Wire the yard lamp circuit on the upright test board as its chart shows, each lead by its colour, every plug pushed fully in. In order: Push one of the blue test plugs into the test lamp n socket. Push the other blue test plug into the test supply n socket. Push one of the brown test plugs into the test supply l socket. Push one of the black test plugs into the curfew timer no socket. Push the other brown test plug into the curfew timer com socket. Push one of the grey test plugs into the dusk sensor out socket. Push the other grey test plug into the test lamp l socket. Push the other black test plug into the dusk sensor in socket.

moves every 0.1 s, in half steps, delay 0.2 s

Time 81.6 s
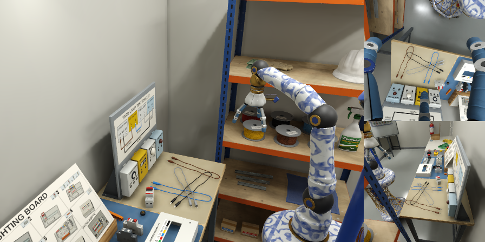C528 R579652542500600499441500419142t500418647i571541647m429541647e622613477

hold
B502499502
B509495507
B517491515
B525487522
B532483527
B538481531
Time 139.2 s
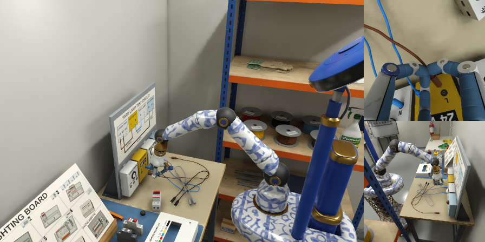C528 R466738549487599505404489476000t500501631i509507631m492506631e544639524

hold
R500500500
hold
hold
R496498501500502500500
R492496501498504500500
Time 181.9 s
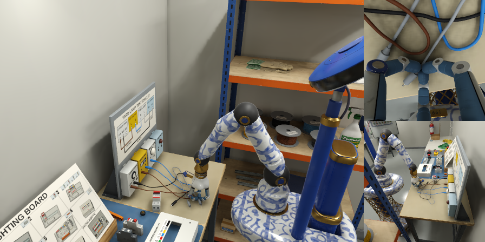C528 R522754524501600500591500541002t500485632i506501634m495501635e560623502

Rt500495500i510508499m490508498
Rt500493500i513509499m487509498
hold
hold
hold
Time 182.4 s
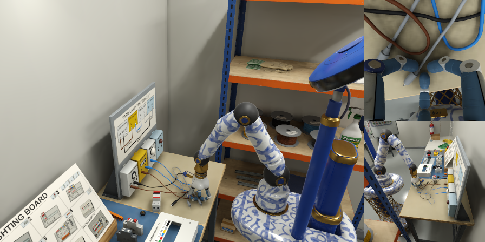C528 R521754524501600500591500541015t500481632i512507632m488507632e560623502

hold
hold
hold
R500500500500502502500
R500502498500508502500
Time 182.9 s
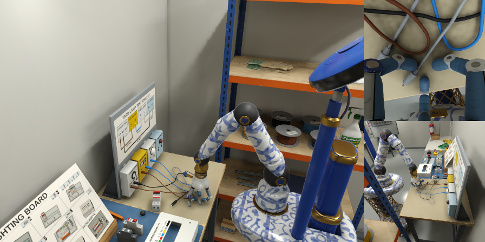C528 R521754524501600500591499541028t500478633i519511633m481511632e560623502

R499504496500512500500
R497504496500516500500
R498504498500516500500
R498504498500514500500
R498504498500510500500
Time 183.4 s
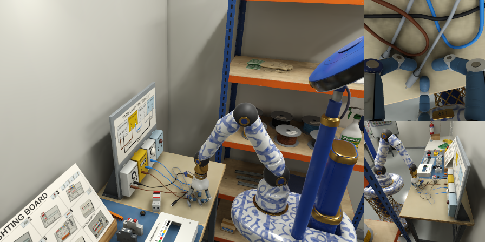C528 R521755524500600500595500531028t500478633i519511632m481511632e559623501

R500504498m499500501
Ri500501501
Rm498500501
Rt500500501
Rt500505501i496498501m503497501
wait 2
Rt500504500i496498500m504498500
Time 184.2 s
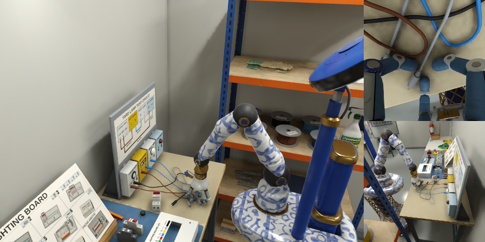C528 R521755524500600500597500526026t500479632i519511632m482511632e559623500

Ri496498500m504498500
Rt500503500
R500504500t500498501i496498501m501499501
Ri496498501m498500501
hold
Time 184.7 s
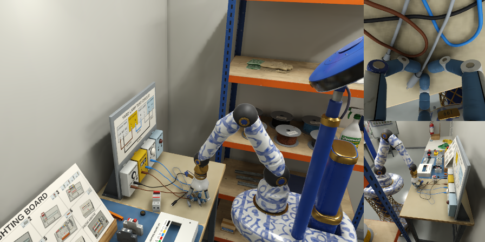C528 R521755524500600500597500526014t500485632i513507632m487508632e559623500

Ri496498501
Ri496498501
Ri496498501
Ri496498501m499501501
Ri496498501
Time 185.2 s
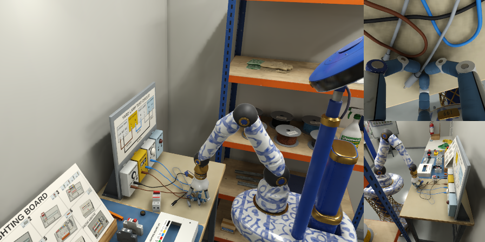C528 R521755524500600500597500526010t500484632i507504632m487507632e559623500

Ri496498501
Ri496498501
Rt500507496i492495493m509495494
Rt500515491i485491484m518490486
Rt500520486i479488474m524487478
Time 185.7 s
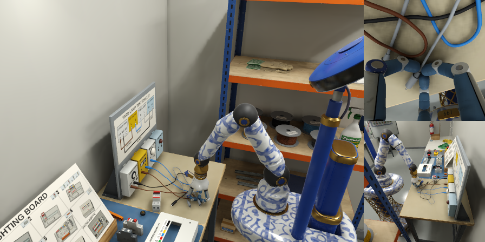C528 R521755524500600500597500526007t500483632i502502632m487507632e559623500

Rt500516489i481489479m519489483
Rt500513492i483491483m517491486
Rt500510494i485493487m515493490
hold
Rt500497503i502502503m502500503
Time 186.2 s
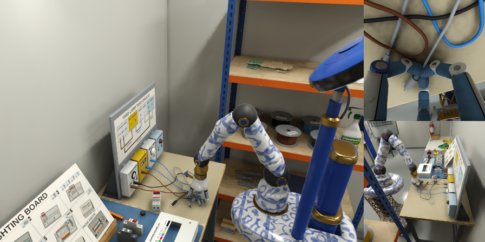C528 R521756524500600500597500526000t500490630i500499630m491504629e558624500

hold
Rm503499502
hold
Rm504498500
hold
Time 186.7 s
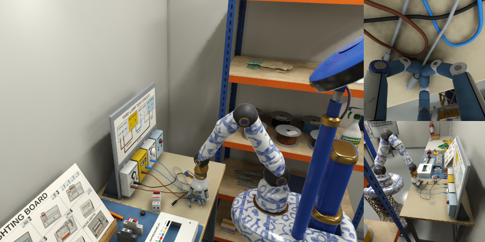C528 R521755524500600500597500526001t500487632i502500632m491505632e559623500

hold
R500500502m504497500
R502490502500496500500
R505474503500490500500m505497500
R510462509500486500500m506496499
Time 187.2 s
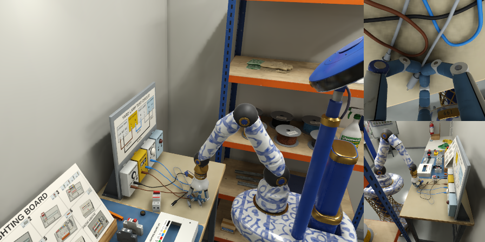C528 R521755524500600500597500526002t500486633i503501633m492505633e559623500

R513460516500484500500m507496498
R513466516500486500500m507495498
R510478511t500508495i490496492m510494491
R507488507502496498500t500512492i485493487m515491485
Rt500512492i484493487
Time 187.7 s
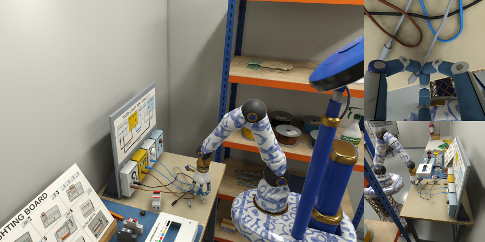C528 R523747526499600500593501536003t500485634i505501634m493504636e568619501

R500500500500500500500
R500500500
Rm514492488
R501496508500496500500
R505490517500488500500
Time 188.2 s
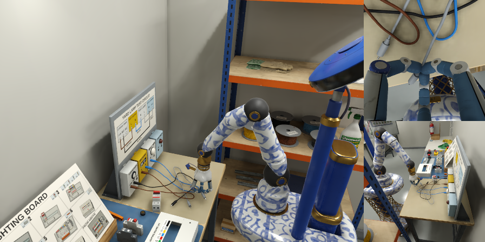C528 R524744527500600500592500539000t500488633i504499633m494503634e569618501

R512480533500474500500
R516470550500456500500
R520466558502444500500t500511493i484494487m515491487
R520466560502438500500t500512491i482493484m518490484
R518468558502434500500t500514490i480491481m520489481
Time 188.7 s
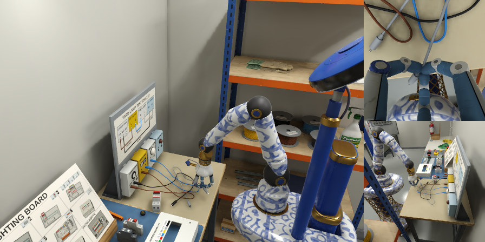C528 R526741532500600500585500552000t500488633i504499633m494503634e573617505

R515470554502434500500t500516488i478490478m522488478
R511474551502434500500t500517487i476490475m524487475
R507478552502432498500t500518485i475489472m525486472
R503482552502434498500
R500484551500434500500m525486473
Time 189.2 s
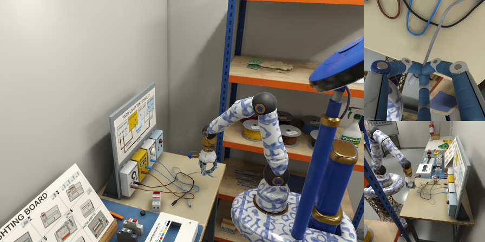C528 R531732548499600500540500592000t500489632i504499633m495502633e579615510

R500486549500434500500
R496490549502434500500
R492492548502432500500
R490494548502432500500
R489496546500434500500
